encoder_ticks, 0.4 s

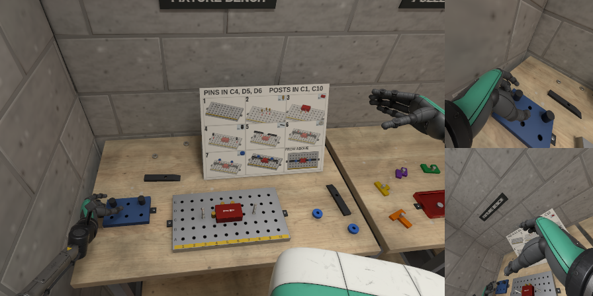R joints 64 59 -19 103 -79 54 -111, 522 -196 505, 12 98 -17, 99 -11 4, 96, tips 15 -12 123, 21 106 124, 4 106 125, -13 107 122, -28 104 102. L joints 79 98 -106 99 -12 -12 172, 495 538 70, 69 -42 -59, -53 -85 0, 44, tips 15 -6 124, 15 -87 126, 6 -43 74, -10 -40 66, -22 -39 60. Torso joints 301. Base. Camera -17 164 888, 70 1 -71, 5 -100 4
2773,2725,1831,3215,1152,2661,784,96,15,-12,123,21,106,124,4,106,125,-13,107,122,-28,104,102,2947,3165,847,3177,1909,1916,4002,44,15,-6,124,15,-87,126,6,-43,74,-10,-40,66,-22,-39,60,301,0,0,2048

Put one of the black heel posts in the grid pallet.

2773,2724,1832,3215,1151,2661,784,96,15,-12,123,21,106,124,4,106,125,-13,107,122,-28,104,102,3059,3167,743,3160,1912,1919,3999,44,15,-6,124,15,-87,125,6,-44,74,-10,-40,66,-21,-39,60,301,0,0,2048
